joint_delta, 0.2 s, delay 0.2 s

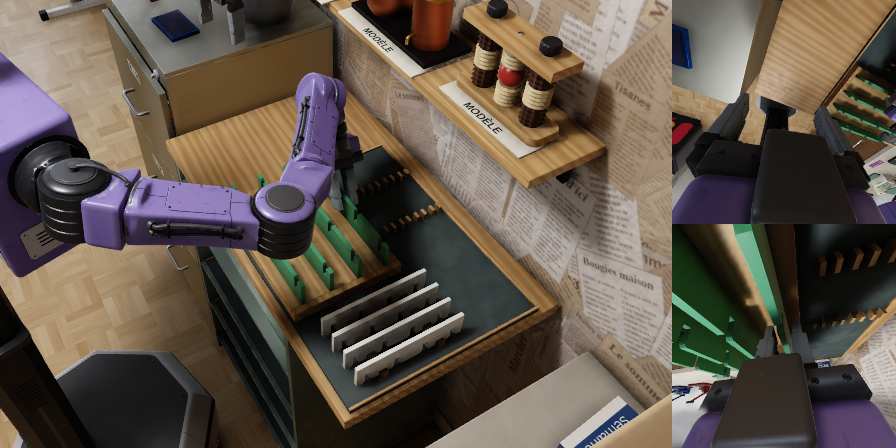R joints 78 49 95 92 -61 -137 16, 521 -331 73, -10 -42 -90, 97 -23 -1, 24. L joints 141 2 40 74 2 -92 66, 537 40 283, 0 0 -100, 0 -100 0, 94. Torso joints 774. Base. Camera -134 -987 1019, 47 49 -74, 72 -69 0

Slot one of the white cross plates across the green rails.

R531504488507537475517500 L500500500499500500500500 B500500500
